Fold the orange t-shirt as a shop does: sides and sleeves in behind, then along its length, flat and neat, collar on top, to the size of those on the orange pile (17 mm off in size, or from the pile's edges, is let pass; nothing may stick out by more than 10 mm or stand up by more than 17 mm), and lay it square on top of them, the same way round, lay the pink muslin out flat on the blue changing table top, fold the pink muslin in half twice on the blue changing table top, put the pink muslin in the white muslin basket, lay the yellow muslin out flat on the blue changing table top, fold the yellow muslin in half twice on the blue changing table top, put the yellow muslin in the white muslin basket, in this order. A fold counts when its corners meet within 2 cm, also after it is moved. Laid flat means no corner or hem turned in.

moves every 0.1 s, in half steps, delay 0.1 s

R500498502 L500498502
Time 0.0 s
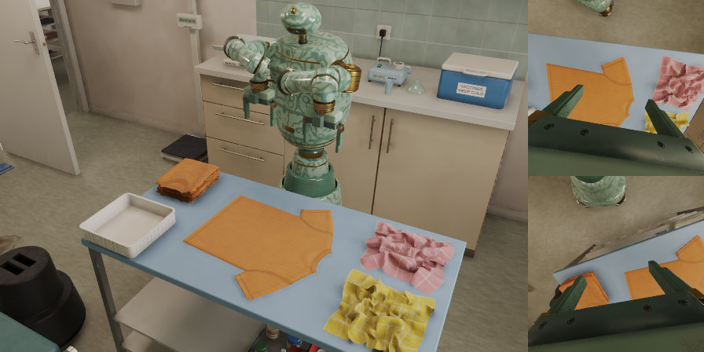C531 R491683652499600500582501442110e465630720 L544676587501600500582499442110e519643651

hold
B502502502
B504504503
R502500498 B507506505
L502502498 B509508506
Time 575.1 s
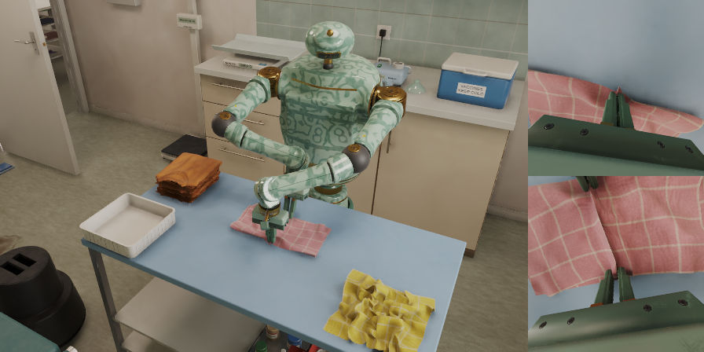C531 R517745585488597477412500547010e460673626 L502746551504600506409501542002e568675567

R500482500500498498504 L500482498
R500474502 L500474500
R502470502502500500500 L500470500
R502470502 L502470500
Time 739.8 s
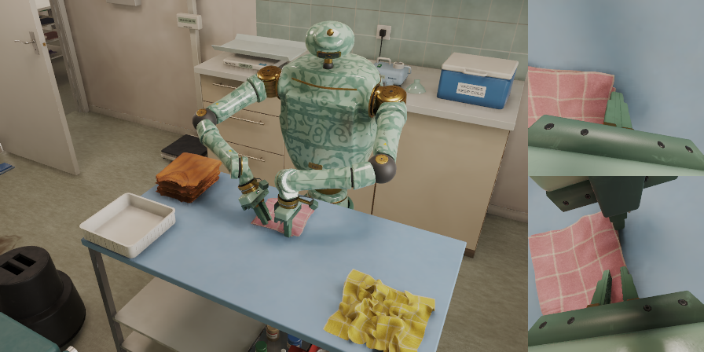C531 R499744575544587476452500412017e439680650 L516746559500600500452499412000e587681561

hold
R500502502
R500502502
R500504500
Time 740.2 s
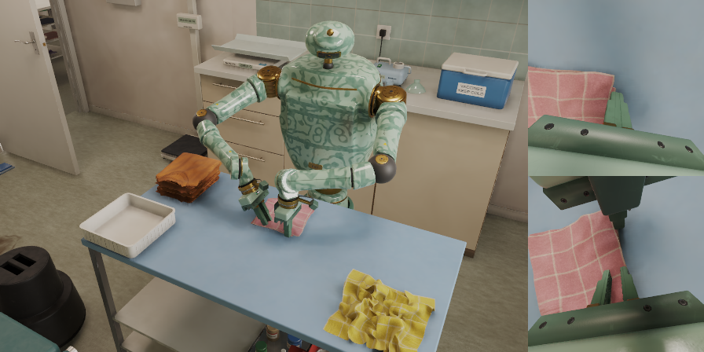C531 R499744576544587476452500412017e439680650 L516746559500600500452499412000e587681561

hold
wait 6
R498504502
R494502502
R492502504
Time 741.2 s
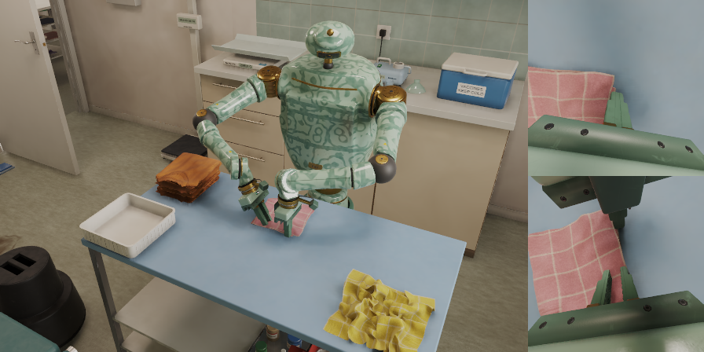C531 R498745576544587476452500412017e439680650 L516746559499600500452499412000e587681561

R492504504
R492502504
R492502504
R492502504
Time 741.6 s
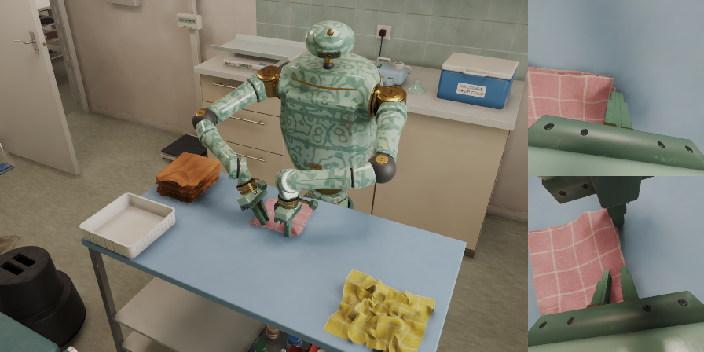C531 R497745576544586476452500412017e438680651 L516746559499600500452499412000e587681561

R492502504
R492502504
R492504506
R492502506
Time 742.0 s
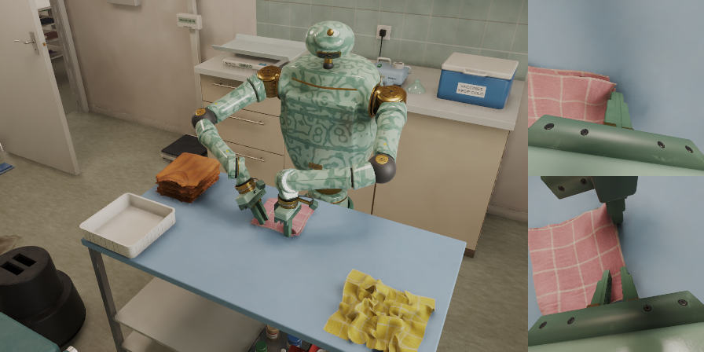C531 R496745577544586475452500412017e437680652 L516746559499600500452499412000e587681561

R492502504
hold
hold
hold
R498488500504502502503
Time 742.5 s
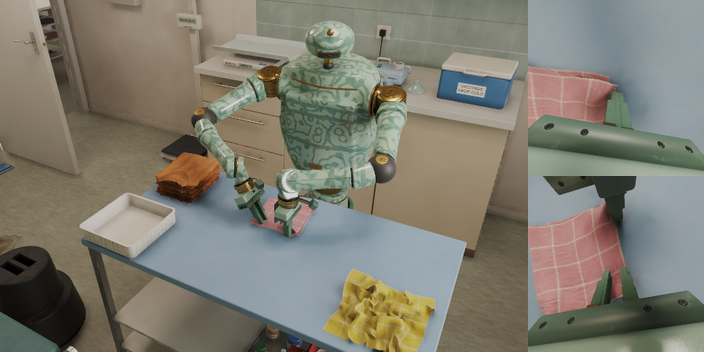C531 R495745577544586476452500412017e437680653 L516746559499600500452499412000e587681561

R498478500508506504506
R500480500510512504500
R500488502510516504503
R500494502510518502500
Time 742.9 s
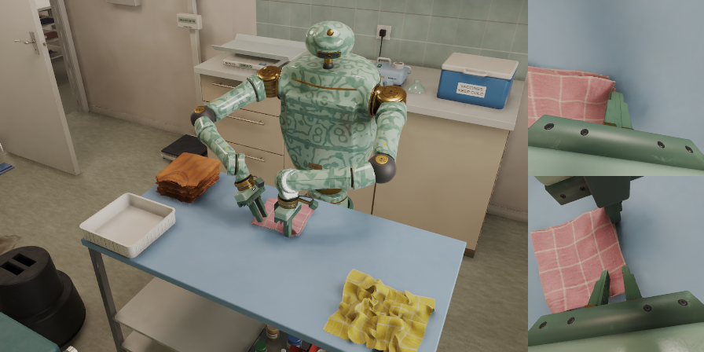C531 R495741577541588478448503415023e437677651 L516746559499600500452499412000e587681561

R498494500510518502504
R496492500510520502500
R496492502512522502505
R494494504512524502500
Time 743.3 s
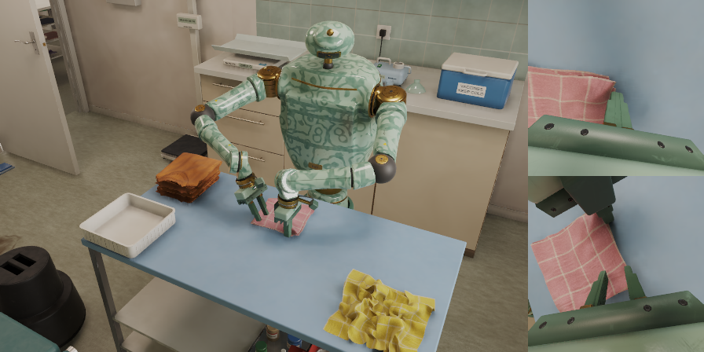C531 R494740578536591479436508423030e437676650 L516746559499600500452499412000e587681561

R494496504514526502505
R492496504514526502500
R492496504514526504505
R492498504514528504500
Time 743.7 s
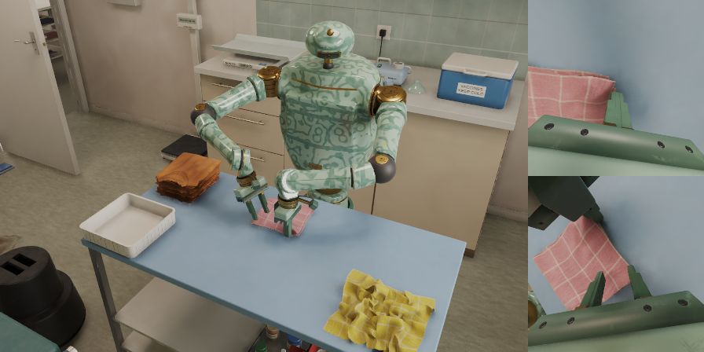C531 R493739578531593482422514440045e438674648 L516746559499600500452499412000e587681561

R494498504514528502505
R494498502514528502500
R494498502514530504505
R494500502514532504500
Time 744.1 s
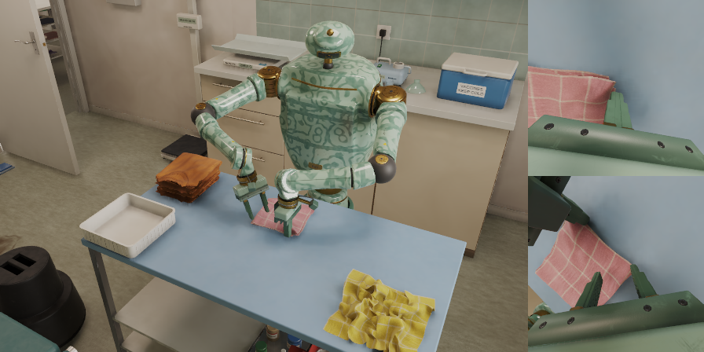C531 R492739579526595485412517456050e438673647 L516746559499600500452499412000e587681561

R496502502512530504505
R496502500510530506500
R496500500510532506505
R496500500508532506500
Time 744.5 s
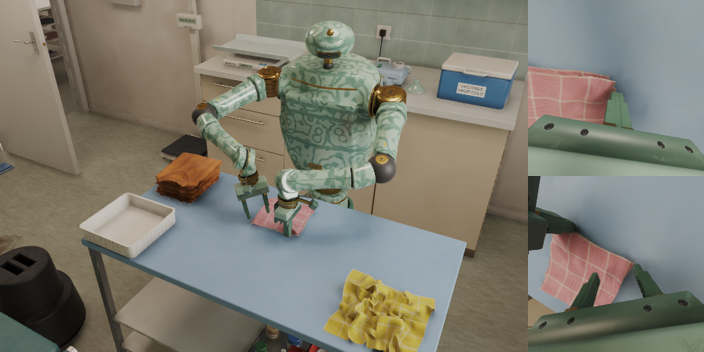C531 R491739579519597489404517479060e440672645 L516746559499600500452499412000e587681561

R498502500508530506504
R498502500510530506500
R496502500510530506504
R496504500508528504500
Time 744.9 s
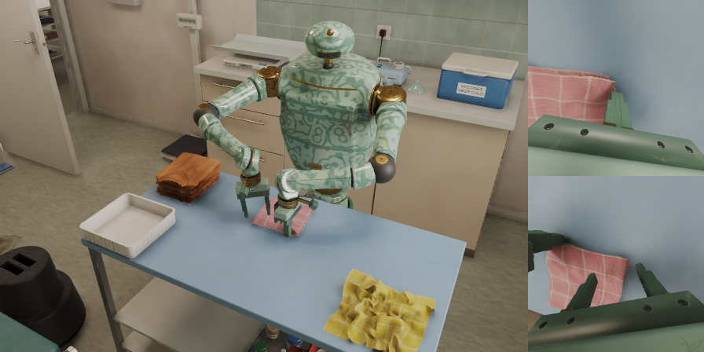C531 R490739579513599491401513503069e441672642 L516746559499600500452499412000e587681561

R498504500508526504504
R498504500508524504500
R498504500508524506500
R500506500506522506500
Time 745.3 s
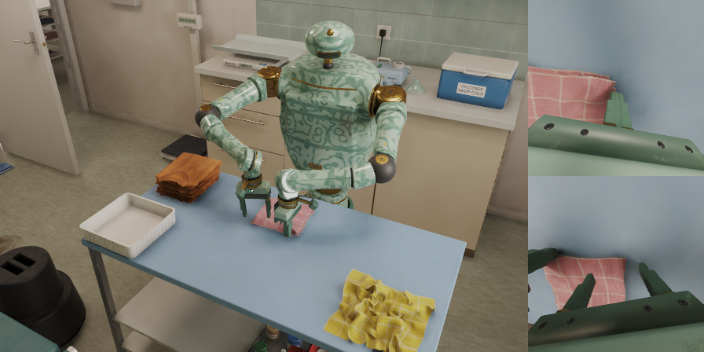C531 R489740579508600495403509524077e443672640 L516746559499600500452499412000e587681561

R500508498504522506500
R500512500504520506500
R500514500504518506503
R500516500504516504500
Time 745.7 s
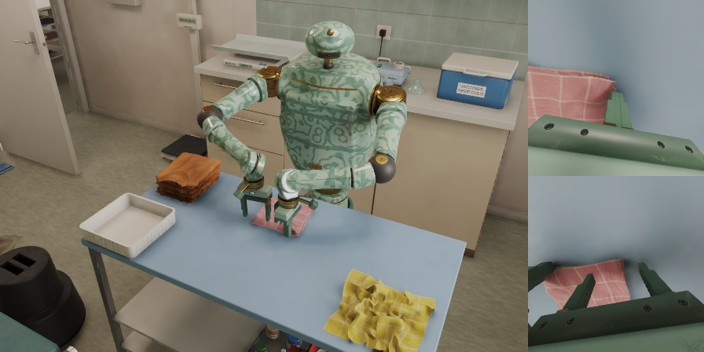C531 R489742579503600498408504539077e446672638 L516746559499600500452499412000e587681561

R498514500504514504500
R500508500
R500502500500502502500
R500500500
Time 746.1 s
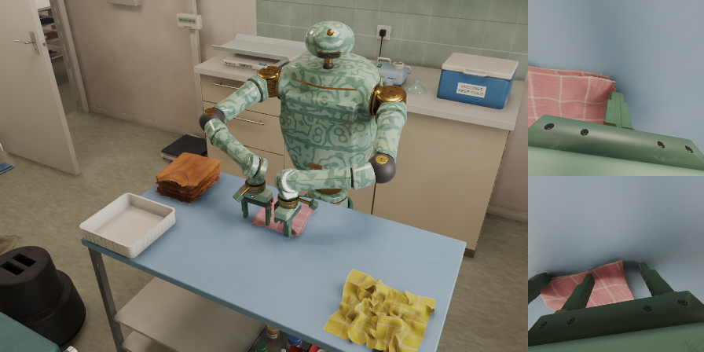C531 R489745579500600501412500548080e447674636 L516746559499600500452499412000e587681561

hold
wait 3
R500502500
R500504500
R500504500
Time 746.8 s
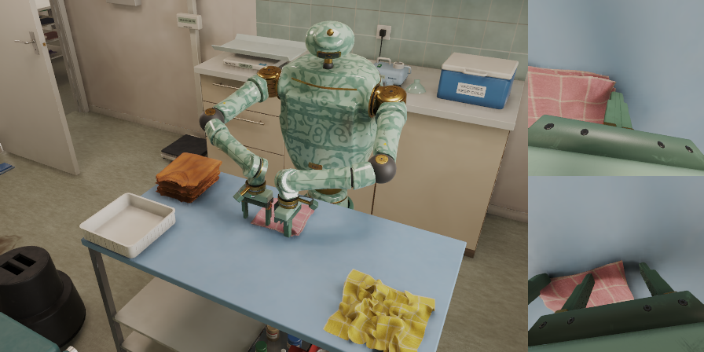C531 R489745579500600500412500548080e447674636 L516746559499600500452499412000e587681561

R500504500
R500504500
R500504502
R500504502
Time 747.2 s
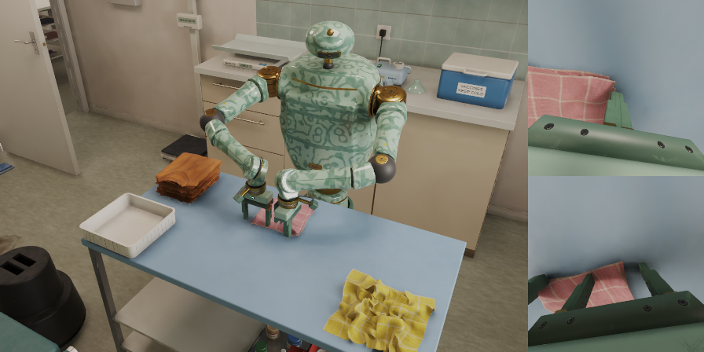C531 R489746579500600500412500548080e448674636 L516746559499600500452499412000e587681561

hold
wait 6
R498504502
R496504504
R496502506
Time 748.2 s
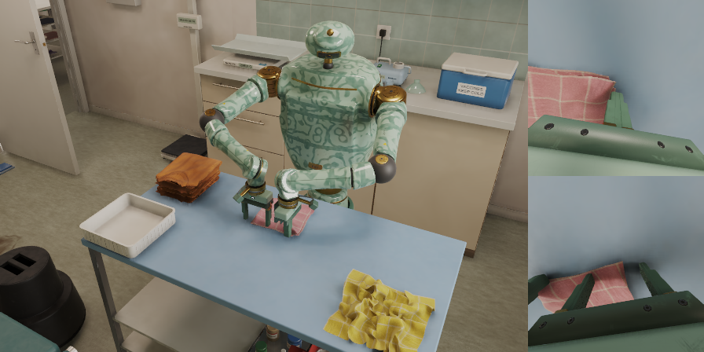C531 R489746579500600500412500548080e447674637 L516746559499600500452499412000e587681561

R494504506
R494504506
R494504506
R492504508
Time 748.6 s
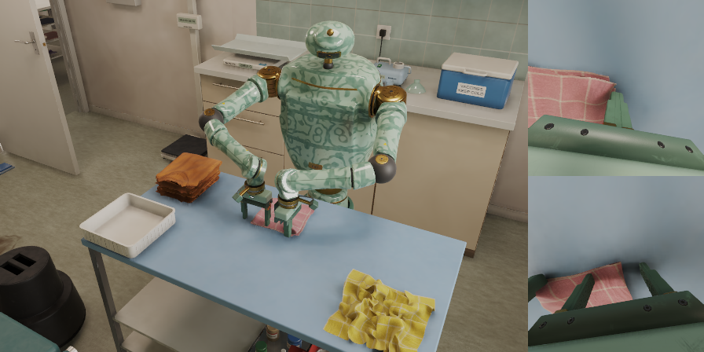C531 R488746580501600500412501548081e447674637 L516746559499600500452499412000e587681561

R492502508
R492504506
R494504504
hold
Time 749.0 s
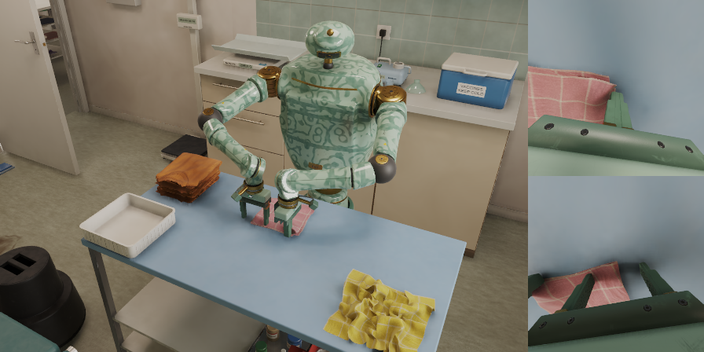C531 R487746581501600500412501548081e446674638 L516746559499600500452499412000e587681561

hold
hold
L500500500
L502500500502500498500
L500498498
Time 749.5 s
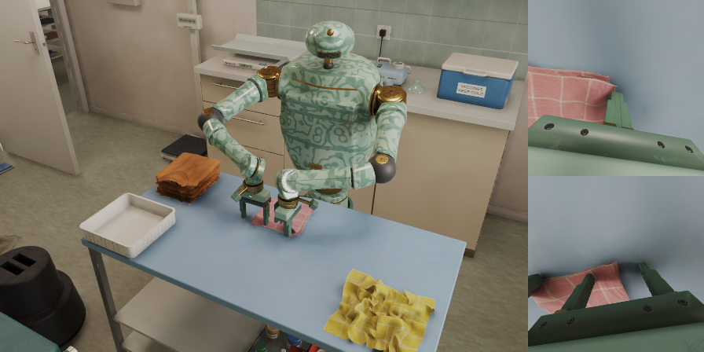C531 R487746581501600500412501548081e445674639 L516746559500600500452500412000e587681561

L500494498
L500494496
L498498496
L498502498
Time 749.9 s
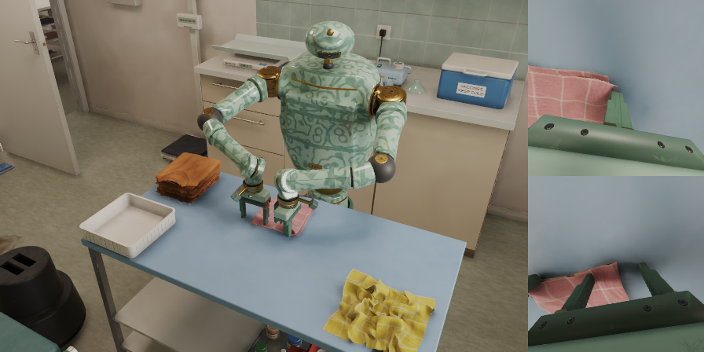C531 R487746581501600500412501548080e445674639 L516745558500600501452501412000e587680560

L500504500
hold
hold
hold
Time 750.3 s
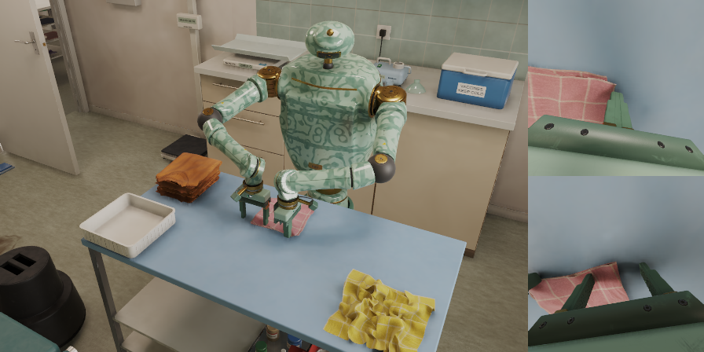C531 R487746581501600500412501548080e445674639 L515746558500600501452501412000e587680561

L500502502
L500504502
L500506500
L500508500
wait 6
R496504502
R494502502
R490502504
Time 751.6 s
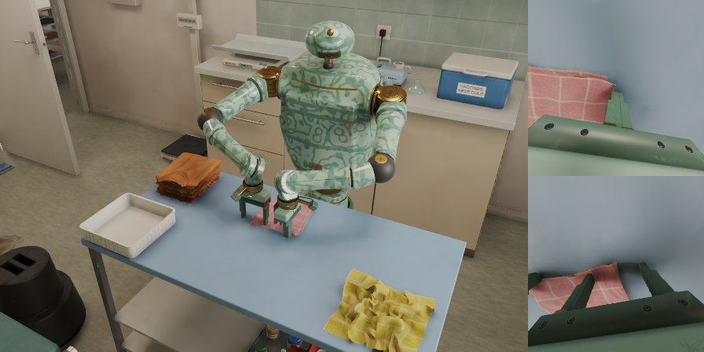C531 R487746581501600500412501548081e445674639 L515746558500600501452501412000e587681561

R488504502
R488504502
R486502502
R484502504
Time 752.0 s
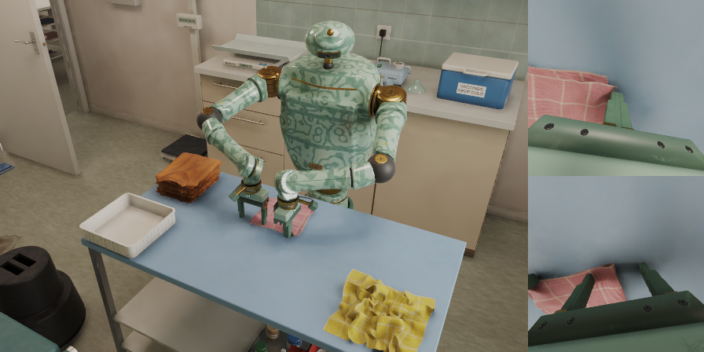C531 R485746581501600500412501548081e445674640 L515746558500600501452501412000e587681561

R484504504
R484504502
R484502502
R484502502
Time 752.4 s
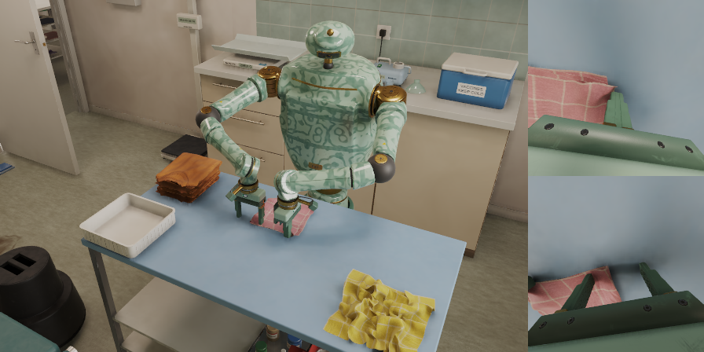C531 R482746582501600500412501548081e443674641 L515746558500600501452501412000e587681561

R484504504
R484502504
R486502504
R490504504
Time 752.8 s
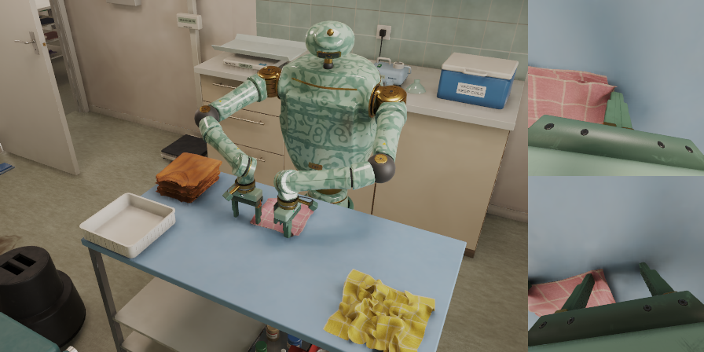C531 R480746582501600500412501548080e442673642 L515746558500600501452501412000e587681561

hold
R496502502
hold
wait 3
R494502502
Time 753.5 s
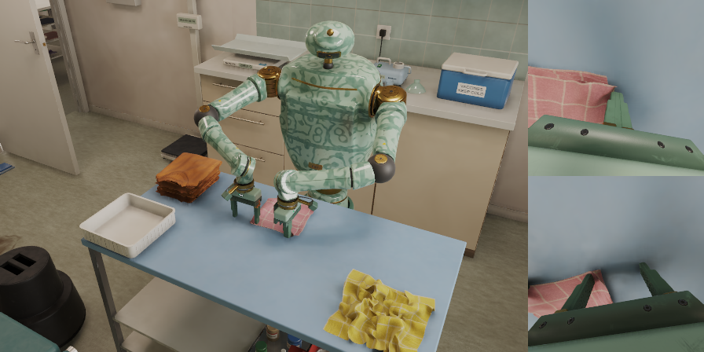C531 R479746583501600500412500548081e442673643 L515746558500600501452501412000e587681561

R490504502
R488504502
R490502502
hold
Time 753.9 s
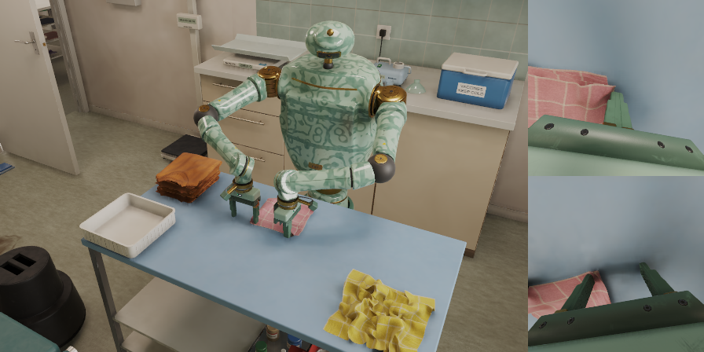C531 R478746583501600500412501548081e441673643 L515746558500600501452501412000e587681561

hold
hold
R498488500
R498476502502500504494
R502470504500498502500
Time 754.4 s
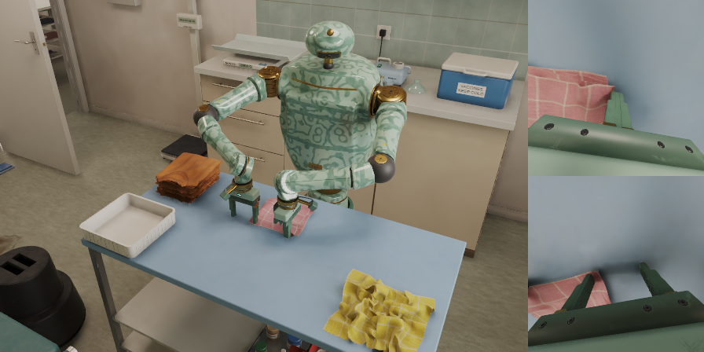C531 R478745583500600500412500548080e441673643 L515746558500600501452501412000e587681561

R508470508500494500495
R514472514500492500500
R518476518502490500500
R512486512
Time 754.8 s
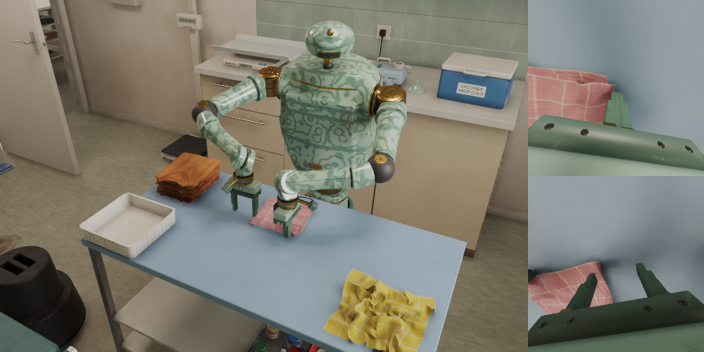C531 R480738585499600500410500544070e439668644 L515746558500600501452501412000e587681561

hold
R500500500500500500500
R500500500
hold
L504506500
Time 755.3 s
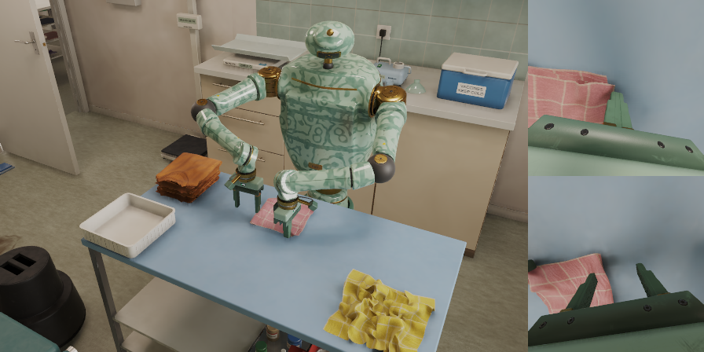C531 R481737586499600501409499542070e439668644 L515746558500600501452501412000e587681561

L506506500
L508506502
L510504502
L510504502
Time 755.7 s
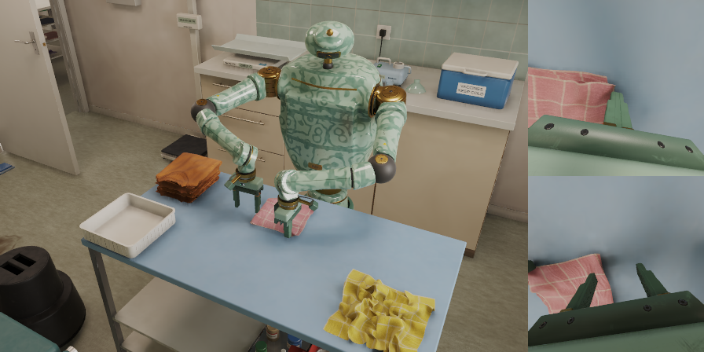C531 R480737586500600501409499542070e439668644 L516746558500600501452500412000e587681560

L510506500
L508506500500500498500
L508504502
hold
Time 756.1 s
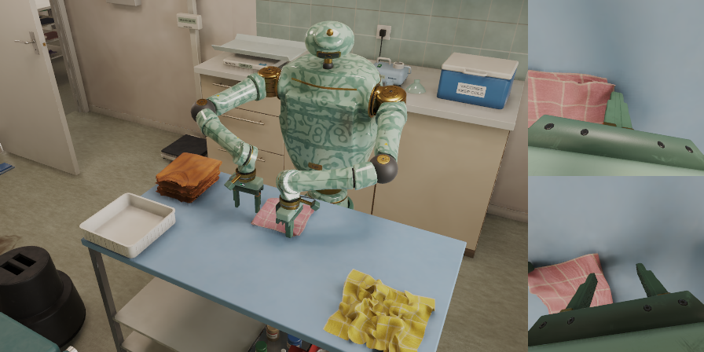C531 R480737586500600501409499542070e439668644 L517746558500600501452501412000e589681560

L506506500
hold
hold
hold
R502494510500494500500 L504498500
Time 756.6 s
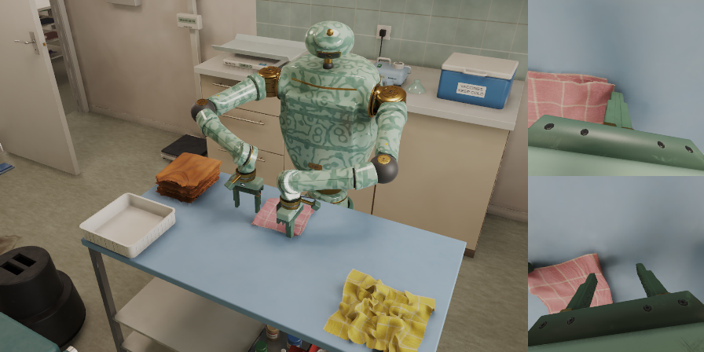C531 R480737586500600501409499542070e439668644 L518746558500600501452501412000e589681560

R504488520500486500496 L502490500
R504486526498482500500 L500482500
R504486526498480500500 L500476500498500500510
R506488524500478500500 L502478500498500500506
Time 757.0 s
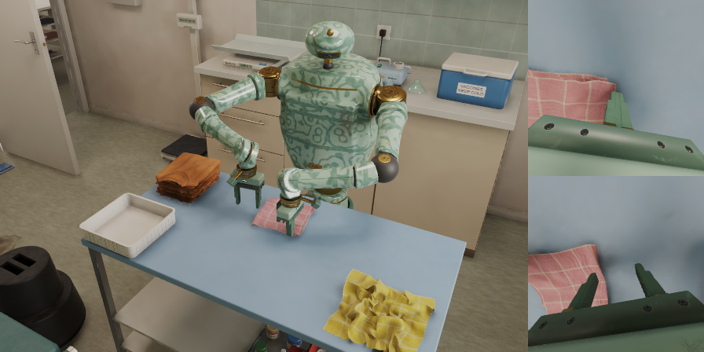C531 R481735590499600500406500533066e438666646 L518744558501600500452501412000e589679560

R508492524500476500496 L504482502
R508494524500474500500 L510482504500500500506
R506492524500472500500 L516480508500500500509
R508492524502470500500 L524482512
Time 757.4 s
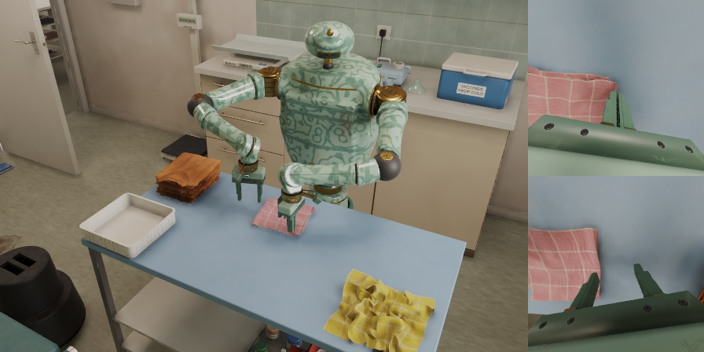C531 R482733595500600499401500515062e436664649 L519740559501600500452500412002e590677559

R508494522502468500495 L532484514502500500515
R508494522500468500500 L536486518
R510494522500466500497 L536486520500500500519
R510494522500466500500 L532488522
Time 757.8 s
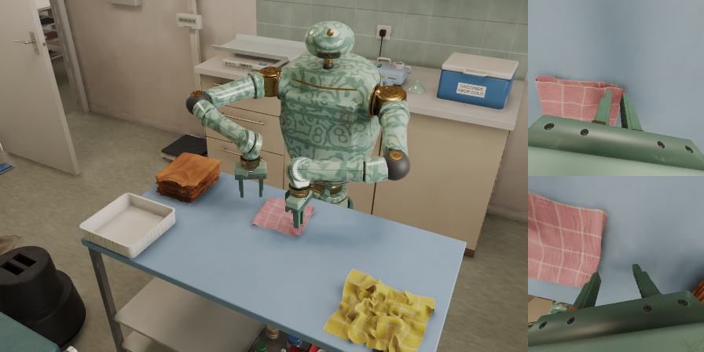C531 R484732600500600500400499491054e434662651 L526736562500600500452500412021e596676557

R512496520500466500500 L528490524500500500504
R514498518500466500500 L524492526
R516498518500466500495 L524492526500500500503
R518498520500466500500 L522492526
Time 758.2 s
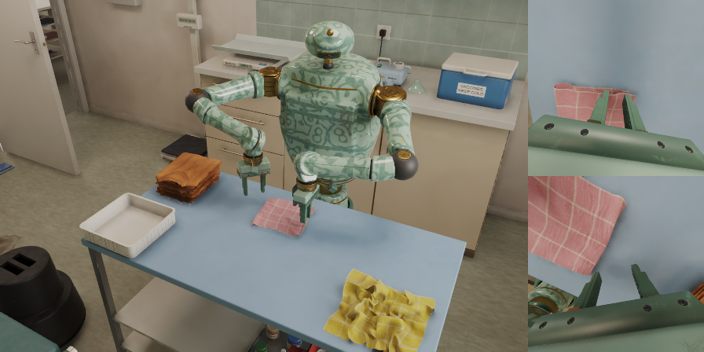C531 R486731604499600500406499466049e434660651 L531734567500600500452500412028e602675556

R518500518500466500500 L520494526502500498503
R516500518502466500500 L520494528
R516500518502468500496 L520494528500500500503
R518498516500470500500 L518494528
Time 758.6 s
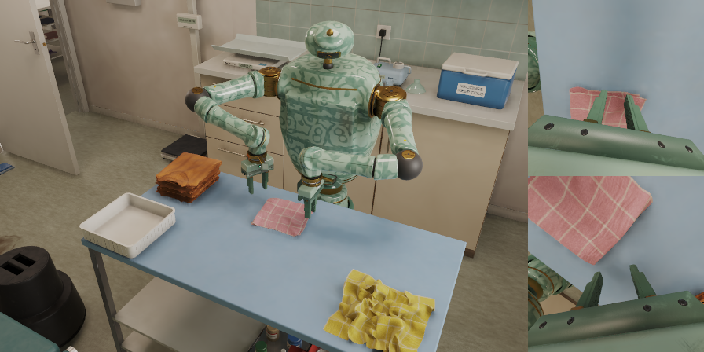C531 R490731608499600500417500444045e434659651 L536733572500600500452500412034e605675556

R516498516500472500500 L516496526
R514500516500474500500 L514498526
R514500514500476500496 L512498526500500498504
R514500512500476500500 L512498526
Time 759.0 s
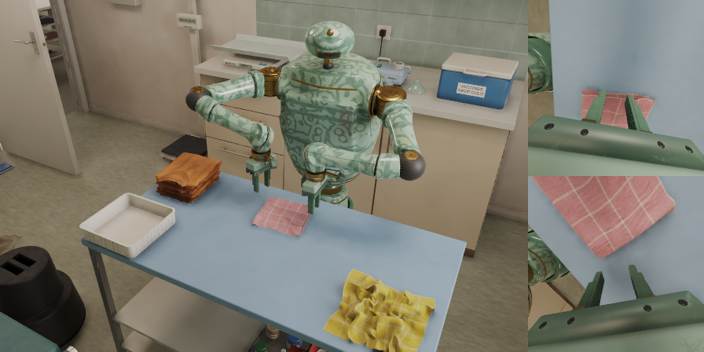C531 R493731611499600500431499428041e435657650 L539732578500600500452500412038e608675556

R512498512500478500500 L510498522
R512498510500482500500 L508498520
R510500510500484500500 L506498518
L504500512
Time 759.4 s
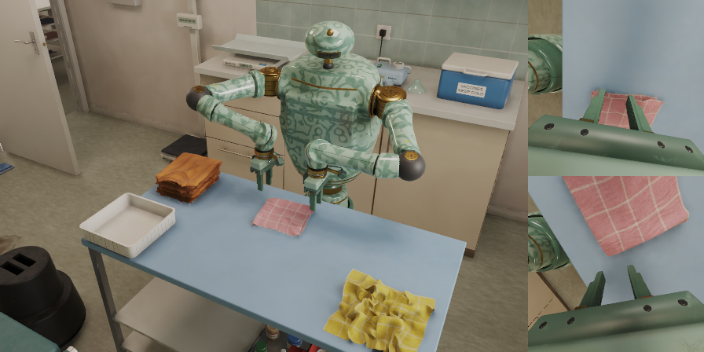C531 R496731613499600500444499417041e436656648 L541732583500600500452500412038e608676556

L502500504502500500503
hold
L500498500500500500500
hold
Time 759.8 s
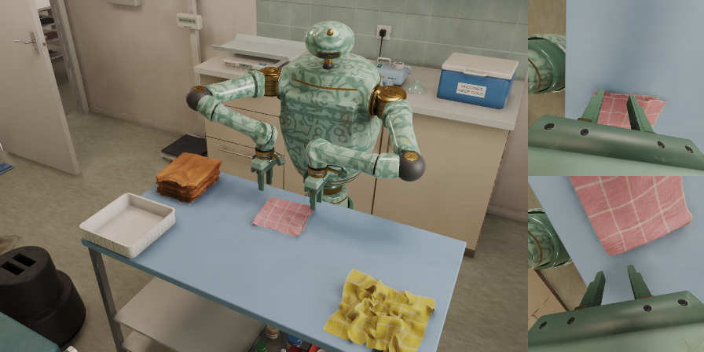C531 R496731614499600500445499417041e436656648 L541732583500600500452501412041e608676556

hold
hold
L490506500
L478510500
L470516500
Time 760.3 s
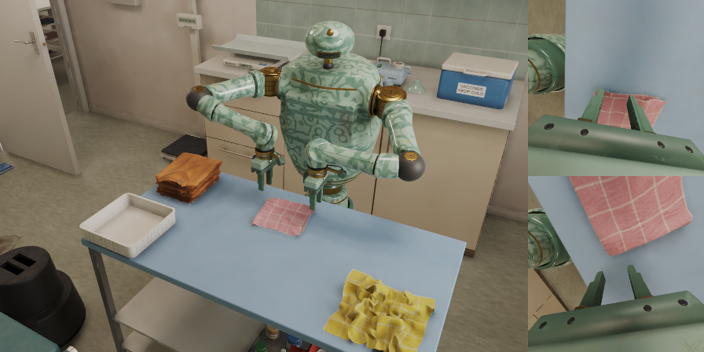C531 R496731614499600500444499417041e435656648 L540732583500600500452500412041e607677557

L464518498500500500497
L462522496
L462524494
L464526492
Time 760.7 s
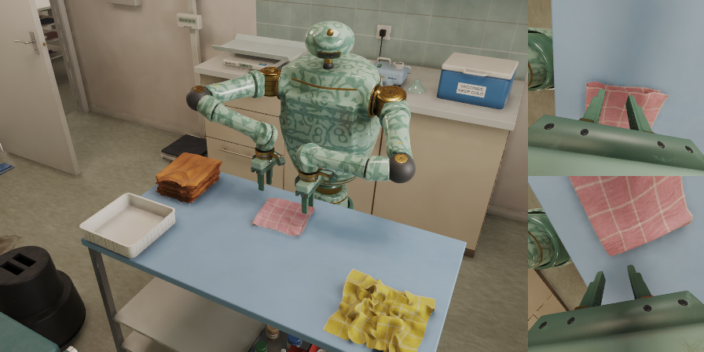C531 R496731614499600500444499417041e436656648 L533736583501600500452501412038e600679558

L468528492498500502500
L478526496
L490524500500500502500
L496514502
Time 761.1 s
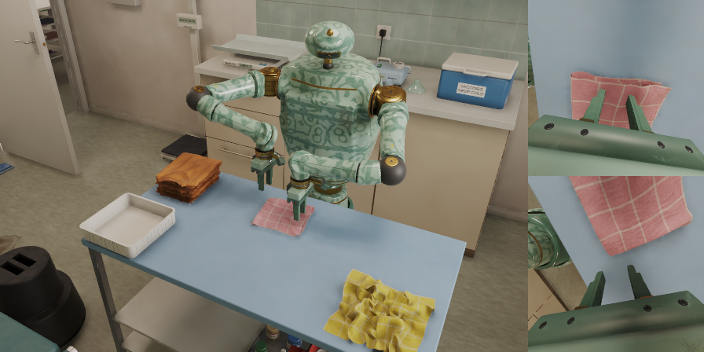C531 R496731614499600500444499417041e436656648 L526742581501600500452500412038e595682559

hold
L502500502500500500497
hold
hold
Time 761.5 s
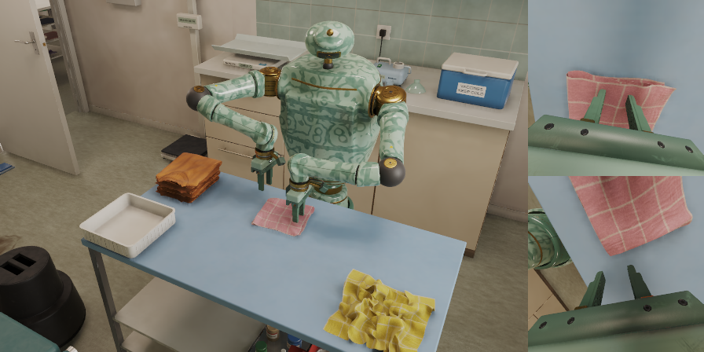C531 R496731614499600500444499417041e435656648 L526744581500600500452500412035e595683560

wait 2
L500500500
L500502500
L500504500
L500504502
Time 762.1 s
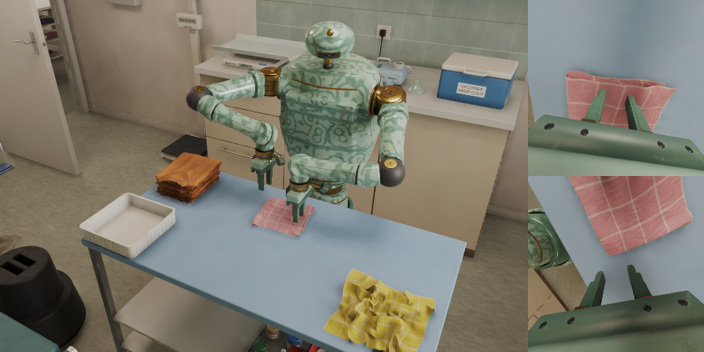C531 R496731614499600500444499417041e435656648 L526745581500600500452500412035e595684560

L500504502
hold
L500502500
L500504500
hold
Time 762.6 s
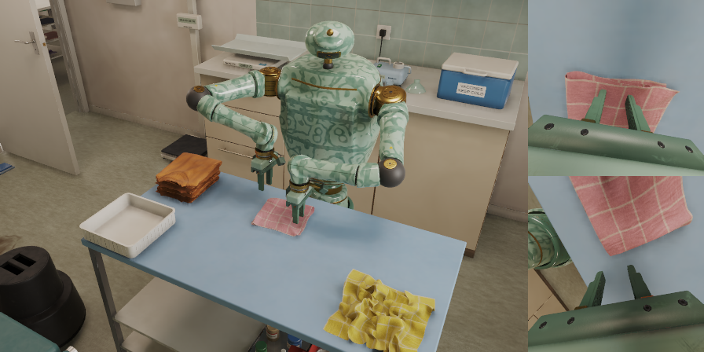C531 R496731614499600500444499417041e435656648 L526746581500600500452500412035e595684560

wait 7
L502502502
L504502504
L504502506
L506502506
